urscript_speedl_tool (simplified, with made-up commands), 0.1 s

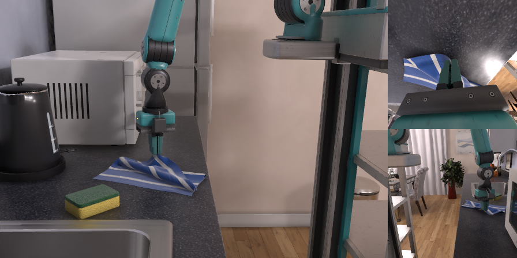R -100 324 1052, -1 100 0, 93 1 36, 2. Camera 369, 0 25 97, 100 -1 0

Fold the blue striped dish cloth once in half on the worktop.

speedl(in_tool([-0.025, -0.130, -0.106, 0.01, 0.00, -0.64]), a=5)
rq_move(255)
